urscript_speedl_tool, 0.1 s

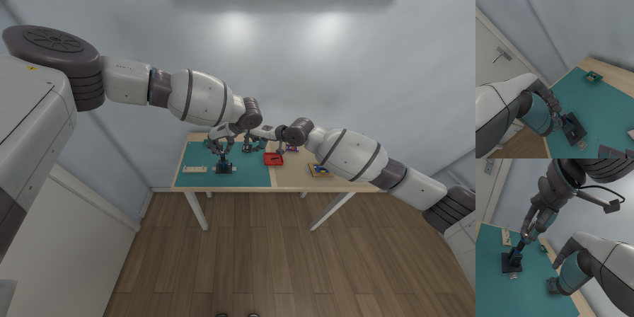R 65 534 551, -27 94 22, -72 -35 60, 11, tips 21 36 153, 23 80 155, 9 54 93. L -73 529 513, 0 100 -1, 99 0 -17, 14, tips 22 -38 153, 33 -69 155, 9 -76 154. Base. Head 0 49. Camera 1444, 0 75 66, 100 0 0

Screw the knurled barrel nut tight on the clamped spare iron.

speedl(in_tool([0.000, 0.000, 0.000, 0.00, 0.00, 0.00]), a=5) # right
rq_move(231) # right
set_thumb([0.000, 0.000, 0.000]) # right
set_index([0.000, 0.000, 0.000]) # right
set_middle([0.000, 0.000, 0.000]) # right
speedl(in_tool([-0.006, 0.007, 0.000, -0.02, -0.02, 1.97]), a=5) # left
rq_move(255) # left
set_thumb([0.002, -0.018, 0.002]) # left
set_index([0.000, 0.000, 0.000]) # left
set_middle([0.000, 0.000, 0.000]) # left
set_base([0.000, 0.000, 0.00])
set_head([0.00, 0.00])
